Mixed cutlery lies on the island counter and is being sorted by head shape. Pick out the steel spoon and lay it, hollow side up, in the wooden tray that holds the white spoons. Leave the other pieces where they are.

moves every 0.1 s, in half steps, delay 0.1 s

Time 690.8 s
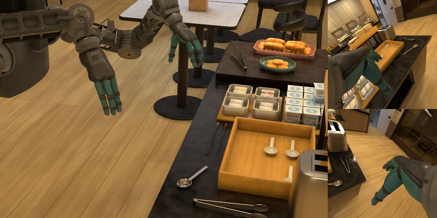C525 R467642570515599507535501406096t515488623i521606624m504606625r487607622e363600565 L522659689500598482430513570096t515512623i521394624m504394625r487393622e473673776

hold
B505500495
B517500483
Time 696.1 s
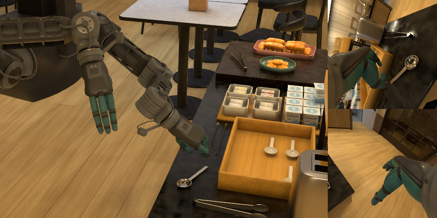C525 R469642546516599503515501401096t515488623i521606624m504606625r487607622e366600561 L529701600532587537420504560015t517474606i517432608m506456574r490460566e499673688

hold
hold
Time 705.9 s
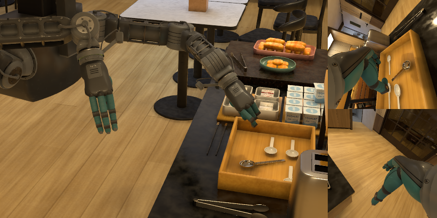C525 R469642546516599503515501401096t515488623i521606624m504606625r487607622e365600561 L572685622549587503476510597034t515487610i515420611m507456574r490460566e522649732

hold
hold
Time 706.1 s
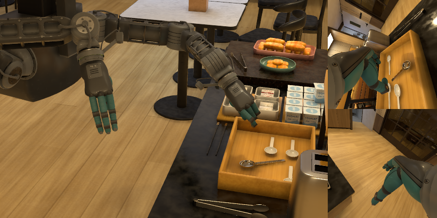C525 R469642546516599503515501401096t515488623i521606624m504606625r487607622e365600561 L572685622549587503476510597034t515487610i515420611m507456574r490460566e522649732

hold
hold
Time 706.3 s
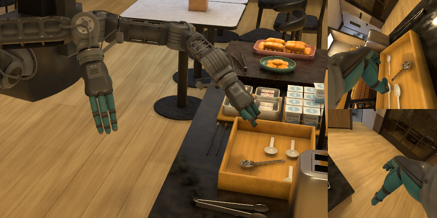C525 R469642546516599503515501401096t515488623i521606624m504606625r487607622e365600561 L572685622549587503476510597034t515487610i515420611m507456574r490460566e522649732

hold
hold
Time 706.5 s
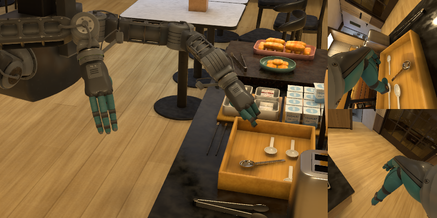C525 R469642546516599503515501401096t515488623i521606624m504606625r487607622e365600561 L572685622549587503476510597034t515487610i515420611m507456574r490460566e522649732

hold
hold
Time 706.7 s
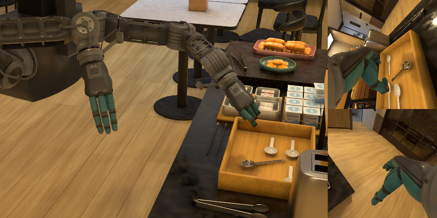C525 R469642546516599503515501401096t515488623i521606624m504606625r487607622e365600561 L572685622549587503476510597034t515487610i515420611m507456574r490460566e522649732

hold
hold
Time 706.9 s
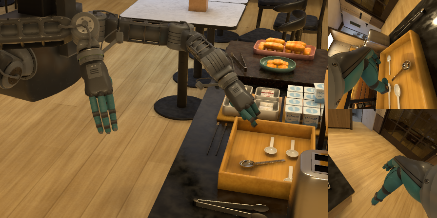C525 R469642546516599503515501401096t515488623i521606624m504606625r487607622e365600561 L572685622549587503476510597034t515487610i515420611m507456574r490460566e522649732

hold
hold
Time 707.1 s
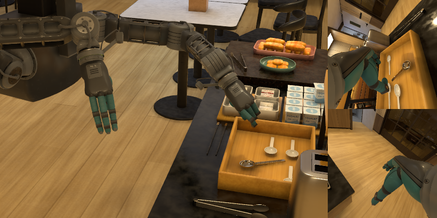C525 R469642546516599503515501401096t515488623i521606624m504606625r487607622e365600561 L572685622549587503476510597034t515487610i515420611m507456574r490460566e522649732

hold
hold
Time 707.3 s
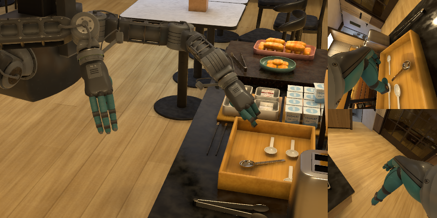C525 R469642546516599503515501401096t515488623i521606624m504606625r487607622e365600561 L572685622549587503476510597034t515487610i515420611m507456574r490460566e522649732

done
